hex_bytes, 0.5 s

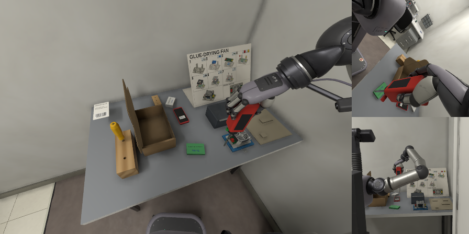R 169 257 226, -2 99 13, -100 0 -8, 36, tips 13 11 104, 17 60 106, 3 60 105, -10 60 102. Base. Head 2 50. Camera 587, 0 76 65, 100 0 0

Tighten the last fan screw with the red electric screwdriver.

5FF342A4D80A7F48BDBCA800800800800800800800800800800800800800800800800800
